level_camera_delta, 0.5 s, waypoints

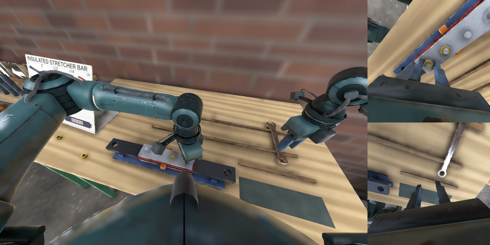R 330 333 220, 0 100 0, 97 0 25, 34. L 8 382 204, 0 100 0, -35 0 94, 28. Base. Head 0 46. Camera 460, 0 72 70, 100 0 0

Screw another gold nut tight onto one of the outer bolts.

R500500500500500500500 L500499500501377500500 B501500500
